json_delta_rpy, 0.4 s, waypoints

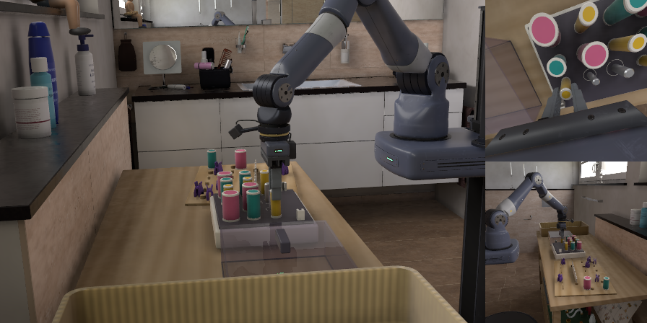R 514 304 890, 0 0 -100, 0 -100 0, 22. Base. Camera 704 1532 1256, -9 -97 -23, -99 10 -3

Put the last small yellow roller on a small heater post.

{"arm": {"position": {"x": 0.2, "y": -0.4, "z": 0.1}, "grip": 0.34}, "base": {"forward": 0.0, "left": 0.1, "turn_left": 0.0}}
